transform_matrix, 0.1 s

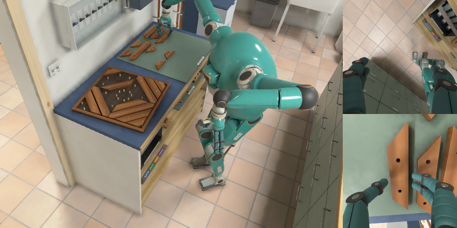R 212 -753 47, 1 -1 -100, 74 -68 1, 50, tips 0 -34 146, 12 33 146, -12 33 147. L 301 415 225, 0 -1 -100, 0 -100 1, 126, tips 0 75 145, 12 -74 147, -12 -74 147. Base. Camera 750 1151 1209, -23 -66 -71, -96 26 6
right matrix: 0.678 0.735 0.008 0.212 0.735 -0.678 -0.012 -0.753 -0.003 0.014 -1.000 0.047; gripper: 0.050; thumb: 0.000 -0.034 0.146; index: 0.012 0.033 0.146; middle: -0.012 0.033 0.147
left matrix: 1.000 -0.001 0.002 0.301 -0.001 -1.000 -0.006 0.415 0.002 0.006 -1.000 0.225; gripper: 0.126; thumb: 0.000 0.075 0.145; index: 0.012 -0.074 0.147; middle: -0.012 -0.074 0.147
base: 0.000 0.000 0.000

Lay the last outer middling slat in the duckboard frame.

right matrix: 0.678 0.735 0.007 0.213 0.735 -0.678 -0.011 -0.750 -0.003 0.013 -1.000 0.038; thumb: 0.000 -0.033 0.145; middle: -0.012 0.034 0.147
